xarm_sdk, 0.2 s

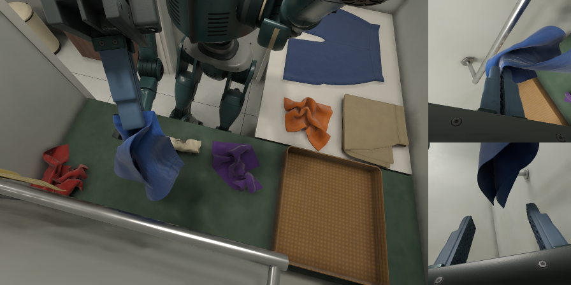R 490 61 1021, 16 71 69, 98 -22 0, 65. L 518 125 1345, 64 46 -61, -51 -35 -79, 2. Base. Camera 577 235 1530, -34 -11 -93, -41 91 5
right.set_servo_cartesian([490.2, 61.4, 1020.6, 0.3, -46.8, -102.9])
right.set_gripper_position(501)
left.set_servo_cartesian([518.5, 125.4, 1344.8, -127.9, 0.7, -54.9])
left.set_gripper_position(16)
base.move(0.0, 0.0, 0.0)

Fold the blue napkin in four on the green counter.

right.set_servo_cartesian([491.1, 57.4, 1023.4, 0.0, -45.7, -102.6])
right.set_gripper_position(497)
left.set_servo_cartesian([519.2, 123.0, 1346.1, -127.9, 0.5, -50.8])
left.set_gripper_position(0)
